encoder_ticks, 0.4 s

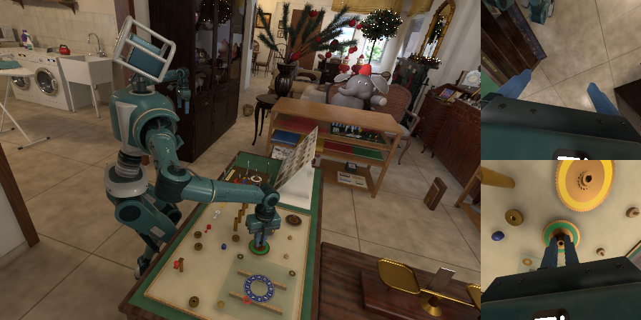R joints 98 100 -114 94 -92 74 -86, 304 -583 40, 1 0 -100, 99 -16 1, 14. L joints 144 88 -121 128 -74 107 -133, 300 360 242, -1 0 -100, -9 100 0, 110. Torso joints 367. Base. Camera -107 -1097 714, 44 76 -47, 89 -46 9
3163,3184,755,3117,997,2890,1071,14,3683,3047,671,3505,1209,3261,537,110,367,0,0,2048

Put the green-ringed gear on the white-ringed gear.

3168,3192,778,3126,995,2917,1072,0,3683,3048,671,3506,1208,3262,536,110,367,0,0,2048
